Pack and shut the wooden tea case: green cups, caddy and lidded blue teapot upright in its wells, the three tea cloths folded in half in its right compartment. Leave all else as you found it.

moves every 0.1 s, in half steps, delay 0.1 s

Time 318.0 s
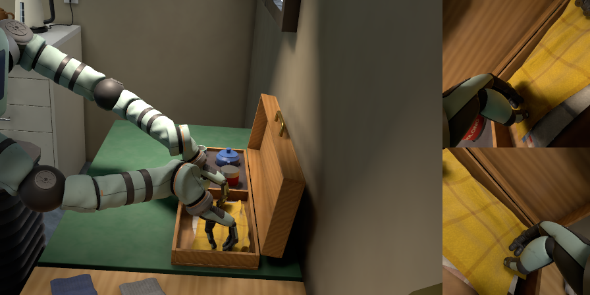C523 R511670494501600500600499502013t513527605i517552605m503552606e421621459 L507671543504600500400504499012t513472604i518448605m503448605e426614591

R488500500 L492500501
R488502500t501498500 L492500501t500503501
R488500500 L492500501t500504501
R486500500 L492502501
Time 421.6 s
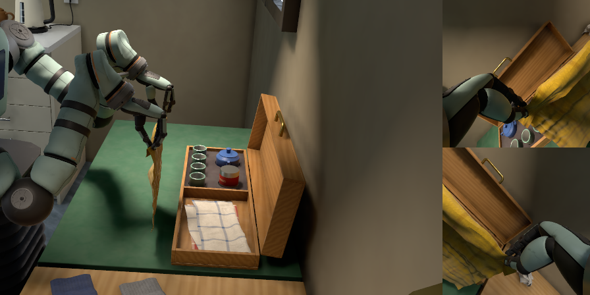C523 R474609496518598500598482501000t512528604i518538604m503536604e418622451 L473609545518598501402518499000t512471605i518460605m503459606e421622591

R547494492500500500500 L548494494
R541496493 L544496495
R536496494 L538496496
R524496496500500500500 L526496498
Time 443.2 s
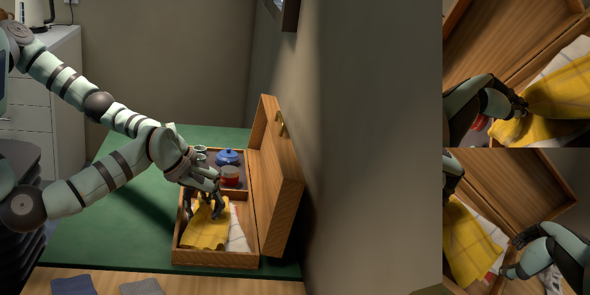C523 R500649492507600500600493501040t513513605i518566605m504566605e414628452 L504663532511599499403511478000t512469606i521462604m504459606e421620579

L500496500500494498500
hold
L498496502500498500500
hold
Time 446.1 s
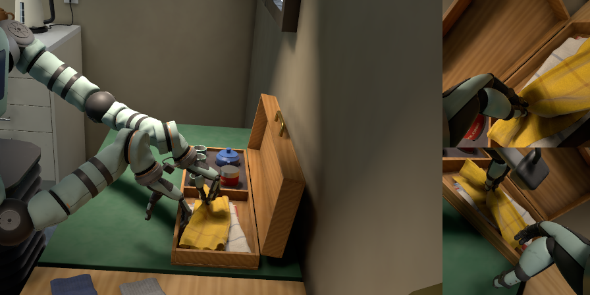C523 R478660499489599500599511502070t512497605i518580605m504580605e405638453 L503663532511599494401510493000t512469606i521462604m504459606e421622585

R498518500 L496498503500504500500
R498508500 L498498502500502500500
R498502500
hold
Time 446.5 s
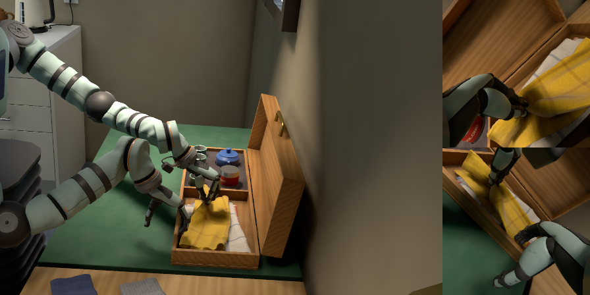C523 R478664499489599500599511502070t512497605i518580605m504580605e404639453 L503663532511599494401510495000t512469606i521462604m504459606e421622586

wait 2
R498496502
R501498504
R501502504
R501504506
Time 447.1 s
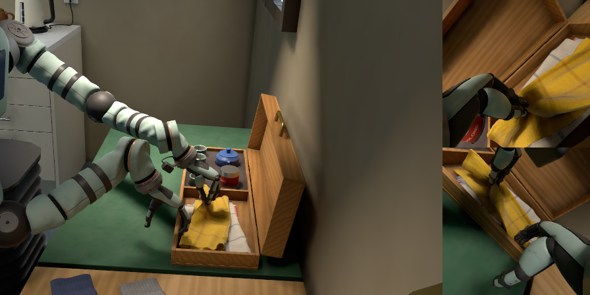C523 R478664500489599499599511502070t512497605i518580605m504580605e405639454 L503663532511599494401510495000t512469606i521462604m504459606e421622586

R501504506
R501506506
R501508504
R500508502
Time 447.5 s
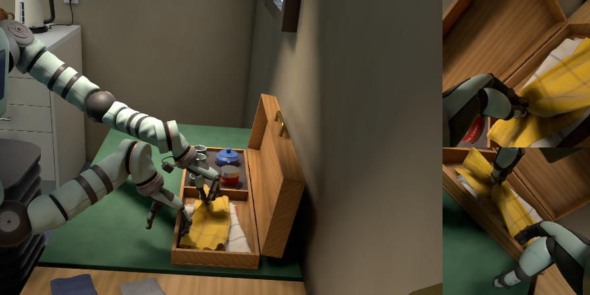C523 R479666501489599499599511502070t512497605i518580605m504580605e405639454 L503663532511599494401510495000t512469606i521462604m504459606e421622586

R500508500
R500508500
R504502499
R508498497
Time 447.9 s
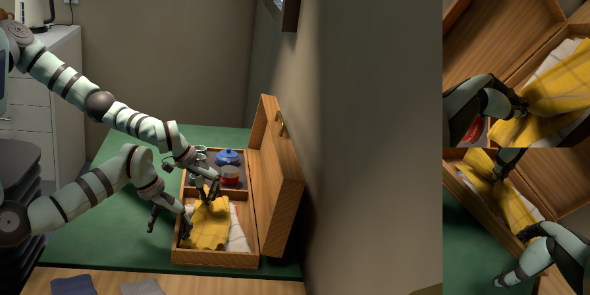C523 R480668500489599500599511502070t512497605i518580605m504580605e405639454 L503663532511599494401510495000t512469606i521462604m504459606e421622586

R510496496
R510494496
R510494498
R510494498
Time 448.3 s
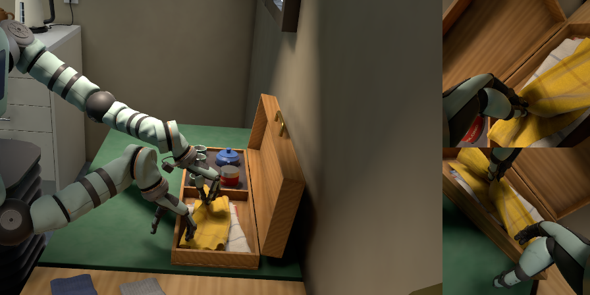C523 R483668500489599500599511502070t512497605i518580605m504580605e406638455 L503663532511599494401510495000t512469606i521462604m504459606e421622586

R510496496
R510496496
R510494498
R510494498
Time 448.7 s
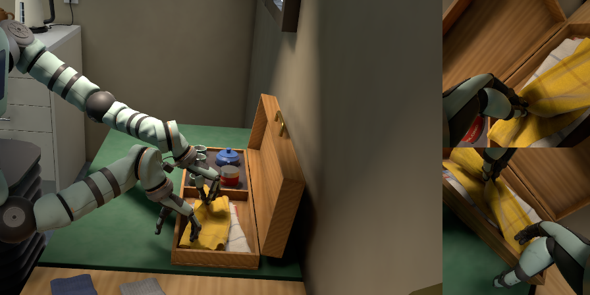C523 R485668499489599500599511502070t512497605i518580605m504580605e408636455 L503663532511599494401510495000t512469606i521462604m504459606e421622586

R510494496
R510494496
R508496497
R506496499
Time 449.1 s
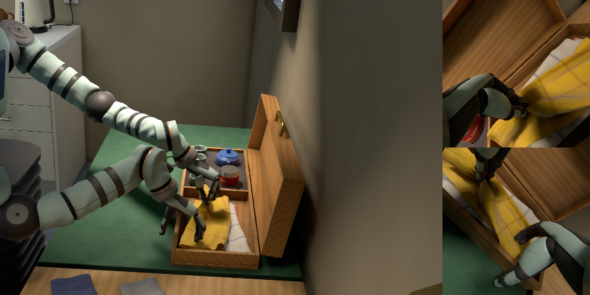C523 R488668498489599500599511502070t512497605i518580605m504580605e409635455 L503663532511599494401510495000t512469606i521462604m504459606e421622586

R504494499
hold
hold
hold
L498496500500502498500
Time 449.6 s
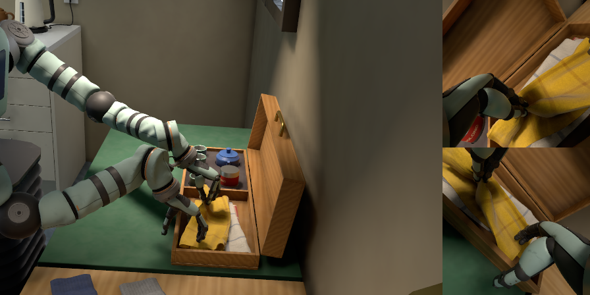C523 R489667498489599500599511502070t512497605i518580605m504580605e410635455 L503663532511599494401510495000t512469606i521462604m504459606e421622586

R494494501
R490490500 L502494500
R486486498 L504494499498502498500
R484484499 L504494499e506488501
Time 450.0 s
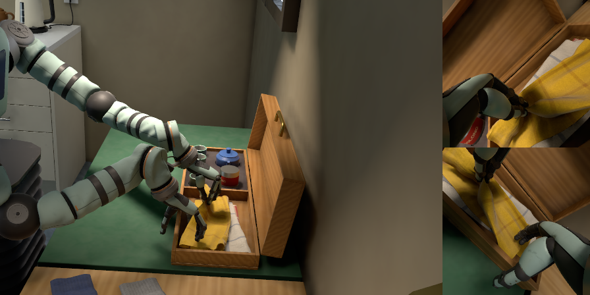C523 R487666497489599500599511502070t512497605i518580605m504580605e409635455 L504663532512599493401511496000t512469606i521462604m504459606e421622586

R482484499 L506494499497502496500
R482482499 L508494499497504496500
R482482499 L506494499498504498500
R484484499 L506494497498502498500
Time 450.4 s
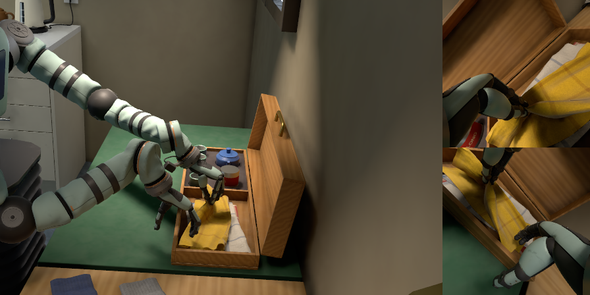C523 R483663497490599500599510502070t512497605i518580605m504580605e407636453 L506662531513599491401513498000t512469606i521463604m504459606e422620586

R486488498 L504494497498502498500
R490490500 L502496500498502498500
R492492501 L500496502
hold
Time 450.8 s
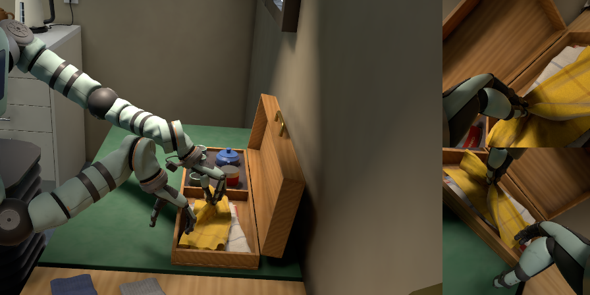C523 R481661497489599499599511502070t512497605i518580605m504580605e406637453 L507662531514599490401514499000t512469606i521463604m504459606e422620586

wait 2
Lt502484494i496505498m499503498
Lt501499498i498493502m499491500
Lt501515499i498477502m499480500
Lt502521499i500474502m500478500
